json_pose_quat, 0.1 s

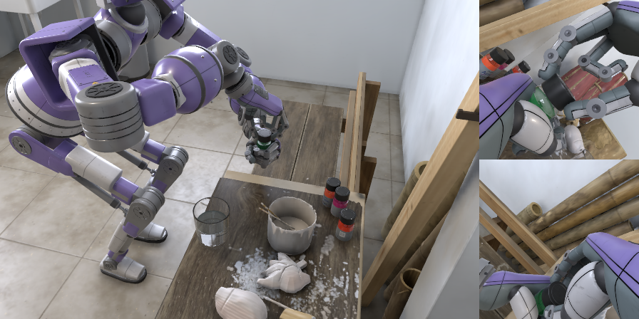R 526 -103 375, 1 0 -100, 97 25 1, 27, tips 15 25 124, 24 66 125, 6 67 124, -10 41 59. L 508 -160 331, -26 -97 0, -97 26 0, 0, tips 15 -49 117, 21 -36 77, 5 -34 76, -9 -29 69. Camera 677 -895 942, -20 75 -63, 97 26 0
{"right": {"position": [0.526, -0.103, 0.375], "rotation": [0.003, 0.610, 0.792, 0.002], "gripper": 0.027, "thumb": [0.015, 0.025, 0.124], "index": [0.024, 0.066, 0.125], "middle": [0.006, 0.067, 0.124], "ring": [-0.010, 0.041, 0.059]}, "left": {"position": [0.508, -0.160, 0.331], "rotation": [0.561, 0.431, -0.561, 0.430], "gripper": 0.000, "thumb": [0.015, -0.049, 0.117], "index": [0.021, -0.036, 0.077], "middle": [0.005, -0.034, 0.076], "ring": [-0.009, -0.029, 0.069]}}

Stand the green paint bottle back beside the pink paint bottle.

{"right": {"position": [0.527, -0.103, 0.375], "rotation": [0.003, 0.611, 0.792, 0.003], "gripper": 0.012, "thumb": [0.016, 0.036, 0.121], "index": [0.023, 0.059, 0.123], "middle": [0.006, 0.062, 0.123], "ring": [-0.010, 0.041, 0.058]}, "left": {"rotation": [0.560, 0.431, -0.561, 0.430], "thumb": [0.016, -0.043, 0.119], "index": [0.021, -0.039, 0.086], "middle": [0.005, -0.038, 0.084], "ring": [-0.010, -0.034, 0.081]}}
